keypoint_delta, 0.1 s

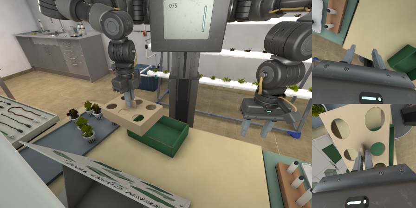R -120 332 517, 0 100 0, 57 0 82, 7. L 308 364 356, 1 100 0, -99 1 17, 50. Base. Camera 533, -2 55 83, 100 4 0

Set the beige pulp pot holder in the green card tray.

R549516503503500504498500497 L500500500 B500500500
